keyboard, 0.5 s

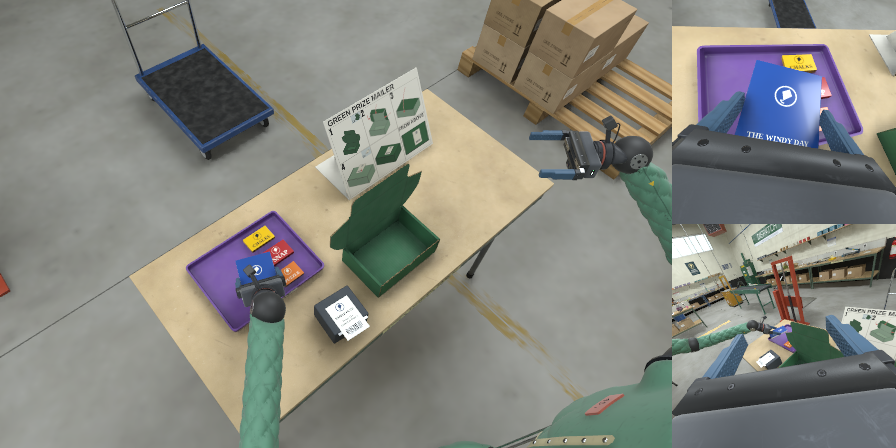R 511 868 764, -100 7 4, 4 5 100, 110. L -181 1273 632, -24 63 74, 95 -1 32, 104. Base. Camera 1393, 3 84 54, 100 -3 0

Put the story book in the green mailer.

L> d89 r15 s35 i1 e20 x10
